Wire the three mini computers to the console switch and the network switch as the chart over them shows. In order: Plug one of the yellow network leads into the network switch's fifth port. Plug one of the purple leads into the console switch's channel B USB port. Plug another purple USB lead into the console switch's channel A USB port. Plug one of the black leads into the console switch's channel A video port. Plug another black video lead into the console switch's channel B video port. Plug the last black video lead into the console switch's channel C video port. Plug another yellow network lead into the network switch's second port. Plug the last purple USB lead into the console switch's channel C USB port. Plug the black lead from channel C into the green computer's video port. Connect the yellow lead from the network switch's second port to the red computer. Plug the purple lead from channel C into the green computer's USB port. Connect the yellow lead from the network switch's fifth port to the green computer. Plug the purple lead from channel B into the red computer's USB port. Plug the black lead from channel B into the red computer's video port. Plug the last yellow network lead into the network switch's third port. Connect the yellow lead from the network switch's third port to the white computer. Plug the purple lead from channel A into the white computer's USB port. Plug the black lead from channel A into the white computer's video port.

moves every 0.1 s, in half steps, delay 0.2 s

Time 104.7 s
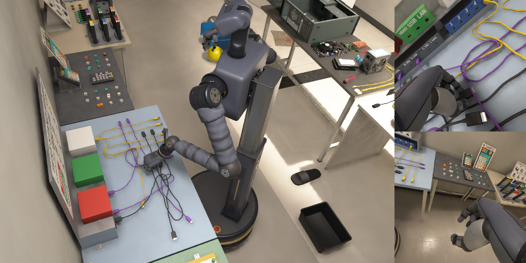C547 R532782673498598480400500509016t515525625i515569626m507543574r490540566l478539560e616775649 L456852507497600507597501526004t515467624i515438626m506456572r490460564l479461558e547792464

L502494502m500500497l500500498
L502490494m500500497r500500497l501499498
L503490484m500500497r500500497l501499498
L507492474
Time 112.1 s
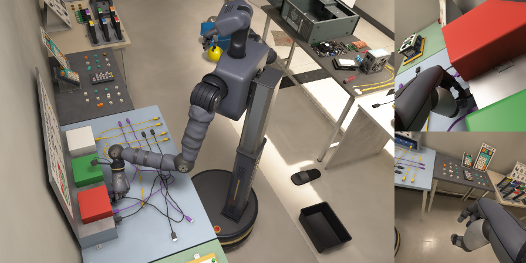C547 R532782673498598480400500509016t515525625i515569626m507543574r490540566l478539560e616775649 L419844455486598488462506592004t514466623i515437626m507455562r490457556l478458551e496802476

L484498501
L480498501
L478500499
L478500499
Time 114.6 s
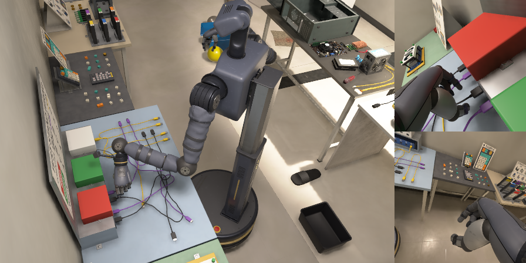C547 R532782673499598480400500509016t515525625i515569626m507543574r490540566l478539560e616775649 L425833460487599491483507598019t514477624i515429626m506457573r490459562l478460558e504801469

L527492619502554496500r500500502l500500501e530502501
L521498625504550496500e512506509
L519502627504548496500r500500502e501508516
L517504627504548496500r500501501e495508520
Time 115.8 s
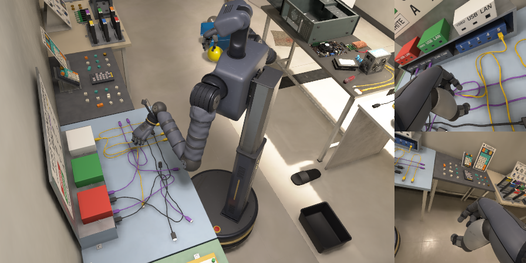C547 R532782673499598480400500509016t515525625i515569626m507543574r490540566l478539560e616775649 L441833539494600505581502558018t515476624i515429625m506457574r490460566l478460559e504805483

L511538576500528498500
L506552544502516498500
L503550518502508498500
L500536504
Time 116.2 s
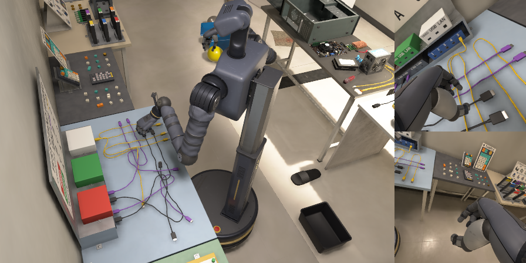C547 R532782673498598480400500509016t515525625i515569626m507543574r490540566l478539560e616775649 L444841556497600505592501539018t515476624i515429625m506457574r490460566l478460559e502806490

L500518500
hold
hold
L500500498
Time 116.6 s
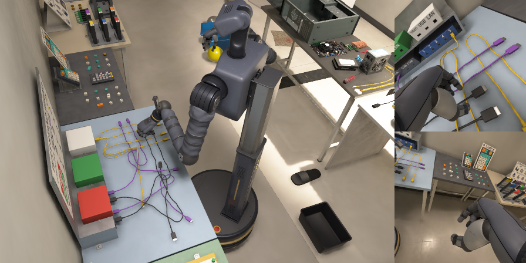C547 R532782673498598480400500509016t515525625i515569626m507543574r490540566l478539560e616775649 L444845557498600506593500538018t515476624i515429625m506457574r490460566l478460559e503806490

hold
hold
L494502506
L491506514500498500500
L489510520500496500500
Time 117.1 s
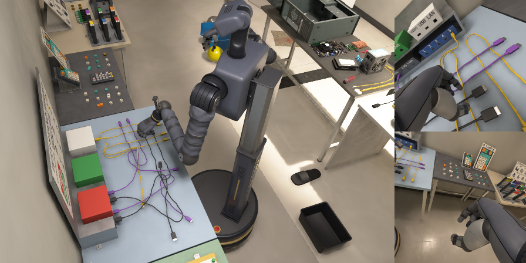C547 R532782673498598480400500509016t515525625i515569626m507543574r490540566l478539560e616775649 L444846557498600506593500538018t515476624i515429625m506457574r490460566l478460559e503806491

L491512520500496500500e489500518
L493516514e486498509
L494520506502498502500e486496501
L498518502e486496497
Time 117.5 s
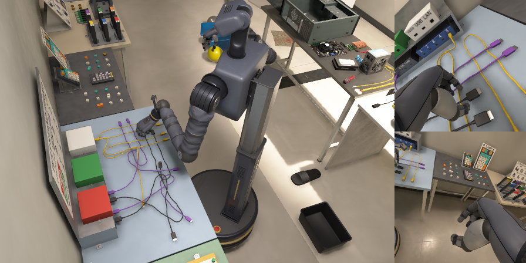C547 R532782673498598480400500509016t515525625i515569626m507543574r490540566l478539560e616775649 L442847561498600506592500540018t515476624i515429625m506457574r490460566l478460559e501807494

L498516500500500500500e486496495
L500514500e492498496
L500512500
hold
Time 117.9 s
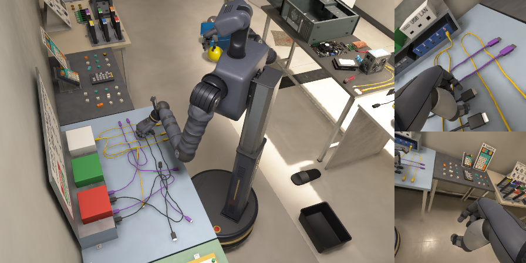C547 R532782673498598480400500509016t515525625i515569626m507543574r490540566l478539560e616775649 L441851562497600506591500541018t515476624i515429625m506457574r490460566l478460559e498806494

hold
hold
Lt500496500i500504500
Li500505500
Lt500495500
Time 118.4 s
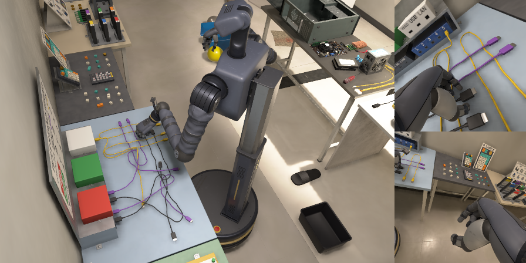C547 R532782673498598480400500509016t515525625i515569626m507543574r490540566l478539560e616775649 L441852562497600506591501541018t515477624i515430625m506457574r490460566l478460559e498806494

L502508500t500496500i501506500
Lt500496500i501507500
Lt500496500
Lt500496500i501508499
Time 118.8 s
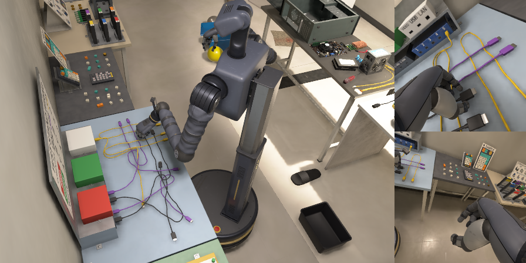C547 R532782673498598480400500509016t515525625i515569626m507543574r490540566l478539560e616775649 L441852561496600506591501541011t515471624i515432626m506457574r490460566l478460559e498806494

Lt500496500i501510499
Lt500496500
Lt500495499i501509498
Lt502483493i504521492m500500498r500499498l501500498
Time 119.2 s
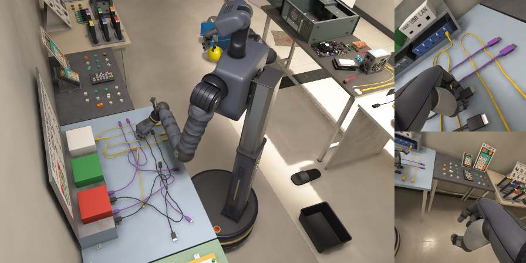C547 R532782673498598480400500509016t515525625i515569626m507543574r490540566l478539560e616775649 L441852562496600506591501541007t515468625i515435627m506457574r490460566l478460559e498806494

Lt503471487i506532485m500500497r500500497
L504506500t504468485i506533484m500500497l501500497
L502500500t504468485m500500497r500500497
L502494500t504468485m500500497r500500497l500500498
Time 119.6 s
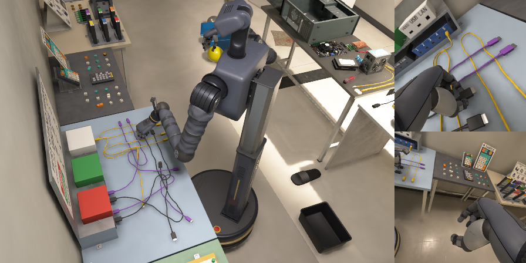C547 R532782673498598480400500509016t515525625i515569626m507543574r490540566l478539560e616775649 L441852562496600506591501541004t515467624i516438626m506457572r490460564l479460557e498806494

L500486500500500500500m500500497r500500497l500500498
L500478498m500500497r500500497l500499498
L500470498
L500468500m500500497r500499497l500499498
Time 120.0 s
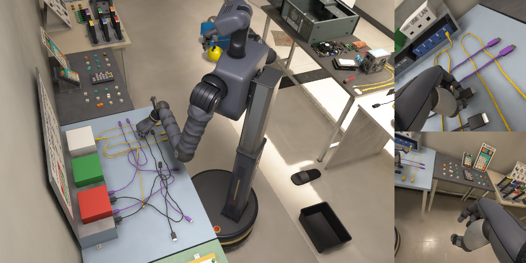C547 R532782673498598480400500509016t515525625i515569626m507543574r490540566l478539560e616775649 L441850562496600506591501540004t515466624i516438626m506456568r490460560l479460555e498806494

L500480500
Lm500500497l500499498
Lt505468485m500499498r499499499
hold
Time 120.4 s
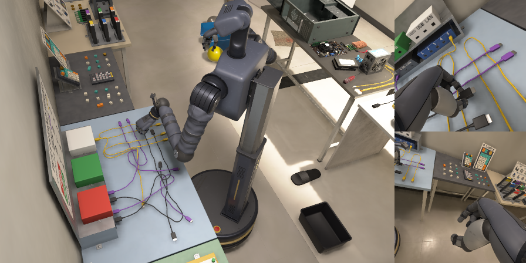C547 R532782673498598480400500509016t515525625i515569626m507543574r490540566l478539560e616775649 L441845561496600506591501540004t515466624i516438626m506456565r491459557l478459552e497806494

hold
Lm500499499r500499499l500500499
L500496500t505469486
L500482494502498500500t504471487i505531486r500498499
L499470484502492500500i505530486
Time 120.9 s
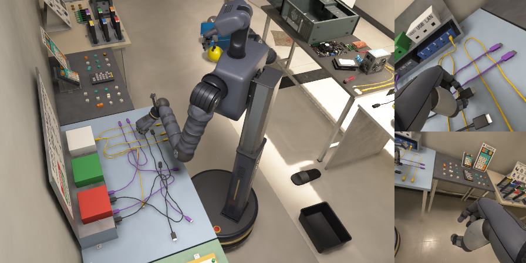C547 R532782673498598480400500509016t515525625i515569626m507543574r490540566l478539560e616775649 L441845561496600506591501540004t515466624i516438626m506455563r490458556l478458551e497806494

L496472458504480502500t504472488i505529487
L495480430506468504500e515500465
L494488404508456506500t504473488e526498453
L493492388508448508500i505528487e536498450
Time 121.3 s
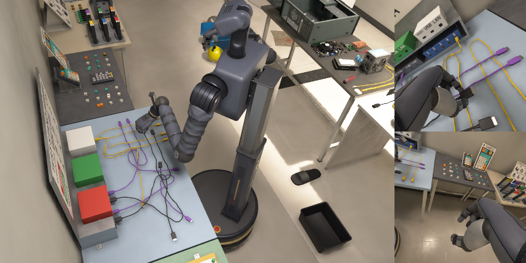C547 R532782673498598480400500509016t515525625i515569626m507543574r490540566l478539560e616775649 L441840555495599509587500550005t516466624i515438626m506455563r490457556l478458551e499806490

L493494380508444510500e542496452
L493496378506442510500e542496458
L493500378506442510500e543494464
L493502378505442512500e541494470
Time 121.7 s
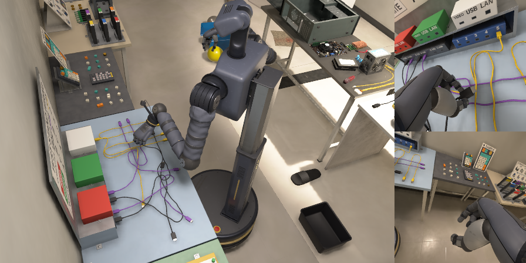C547 R532782673498598480400500509016t515525625i515569626m507543574r490540566l478539560e616775649 L439838535486598512565500576005t516466624i517438626m506455563r490457556l478458551e506805481

L493506378503440512500e537494476
L491508380503440512500e529496487
L488508394501444512500e516500499
L484510415498448510500e500504510
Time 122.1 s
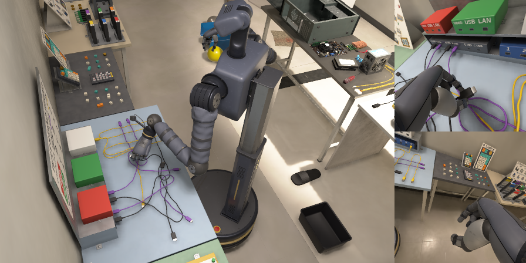C547 R532782673498598480400500509016t515525625i515569626m507543574r490540566l478539560e616775649 L436838504473596506521500598005t516466624i518438626m506455563r490457556l478458551e516803474

L478512443498456506500
L474512465500464502500
L477510483500474500500
L484506493498482500500
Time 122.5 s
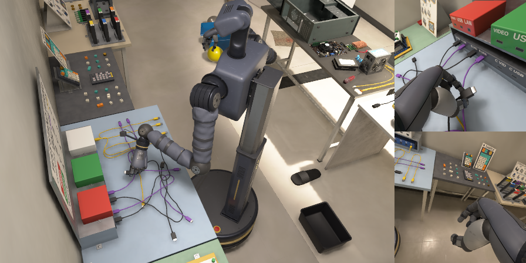C547 R532782673498598480400500509016t515525625i515569626m507543574r490540566l478539560e616775649 L432841488466594495485500599005t516466624i518438626m506455563r490457556l478458551e513805478

L492502496
L498500498500498500500
L500500500
hold
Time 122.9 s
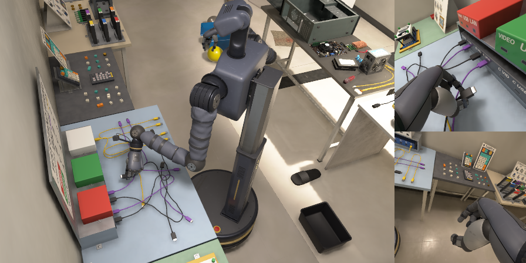C547 R532782673498598480400500509016t515525625i515569626m507543574r490540566l478539560e616775649 L429842486467594491474500597005t516466624i518438626m506455563r490457556l478458551e510805481

L496502500
L482506495498496500500
L464508490498490500500
L449510486498488500500
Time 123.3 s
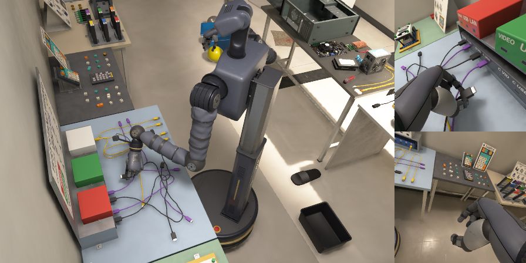C547 R532782673498598480400500509016t515525625i515569626m507543574r490540566l478539560e616775649 L428842485467594491474500597005t516466624i518438626m506455563r490457556l478458551e509805481

L445512484496490498500
L451510486498492498500t504473489i503528488
L461506488498494500500
L474504489
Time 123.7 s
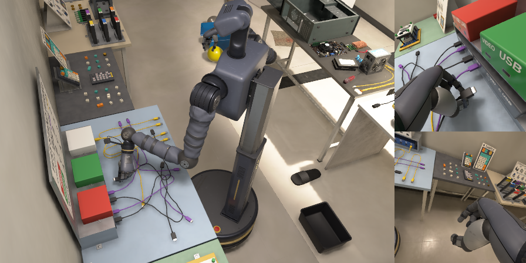C547 R532782673498598480400500509016t515525625i515569626m507543574r490540566l478539560e616775649 L418845482469594486466503594005t516466624i518438626m506455563r490457556l478458551e498805486

L484502493
L492500496
hold
hold
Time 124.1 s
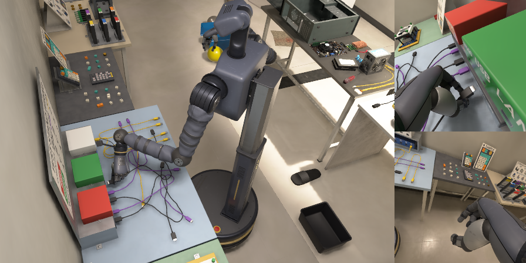C547 R532782673498598480400500509016t515525625i515569626m507543574r490540566l478539560e616775649 L413846480469594485464503593005t518466624i515438626m506455562r490457556l478458551e495804486

hold
L498500504
L496500508
L496500506
L496500500
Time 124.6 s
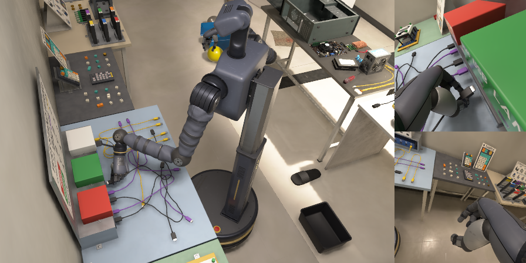C547 R532782673498598480400500509016t515525625i515569626m507543574r490540566l478539560e616775649 L412845481469594485465503593005t518466624i515438626m506455562r490457556l478458551e494804487

L496500498t501473489
L494500496
L494500496
L494500498e494496492
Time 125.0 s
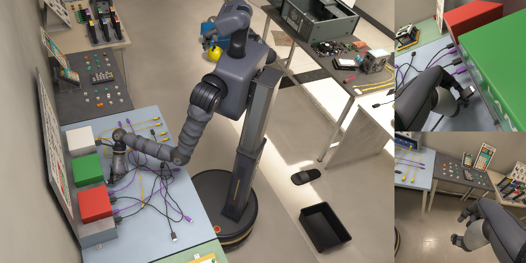C547 R532782673498598480400500509016t515525625i515569626m507543574r490540566l478539560e616775649 L411846481469594485465503593005t518466624i515438626m506455562r490457556l478458551e493803487

L494498498
L492498496
hold
hold
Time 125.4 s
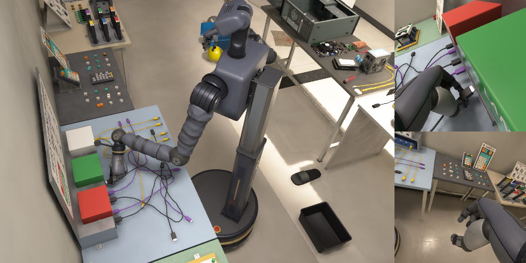C547 R532782673498598480400500509016t515525625i515569626m507543574r490540566l478539560e616775649 L410846481469594485465503593005t516466624i515438626m506455562r490457556l478458551e492803486

hold
L494496500502502494500t503470486i506532485
L492494500503502488500t503469485i506533484
L492492498503504484500i507533484
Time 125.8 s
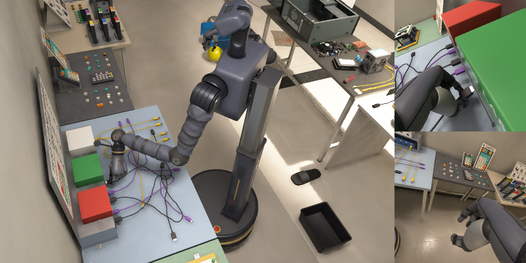C547 R532782673498598480400500509016t515525625i515569626m507543574r490540566l478539560e616775649 L410846481470594485465503593005t516466624i515437626m506455562r490457556l478458551e491803486

L492492496503504482500
L490492496503504484500
L490494496503504488500
L490494496504502492500
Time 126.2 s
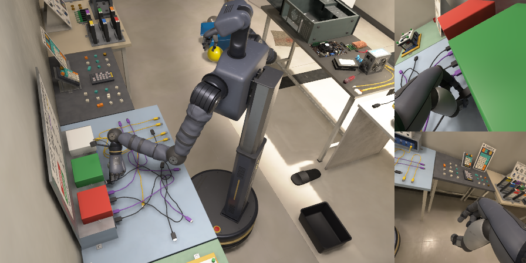C547 R532782673498598480400500509016t515525625i515569626m507543574r490540566l478539560e616775649 L410844481482598488467505594004t516465624i515437626m506455562r490457556l478458551e487801487

L488494497502502494500
L486498499
L482500499
L480500499
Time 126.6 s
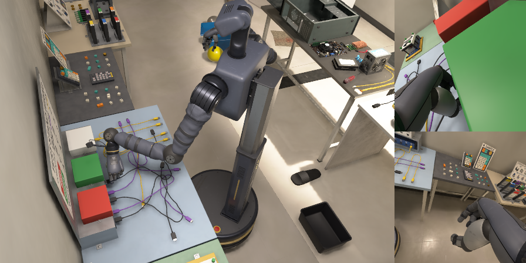C547 R532782673498598480400500509016t515525625i515569626m507543574r490540566l478539560e616775649 L410843480488599490469506595004t515465624i515437626m506455562r490457556l478458551e485800487

L478498499
L476498499t505471487i507535483
L476498499
L480500499
